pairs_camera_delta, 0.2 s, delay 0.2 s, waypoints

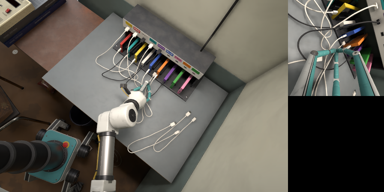R 15 -53 876, 30 -44 85, 95 1 -32, 0, tips 0 -5 201, 4 3 201, -5 4 201. Base. Camera 841, 8 -31 -95

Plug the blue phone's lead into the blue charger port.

position x=-6 y=+11 z=-14 thumb thumb_x=+0 thumb_y=+10 thumb_z=-4 index index_x=-10 index_y=-6 index_z=-5 middle middle_x=+11 middle_y=-8 middle_z=-5 | base forward=+0 left=-1 turn_left=+0.0
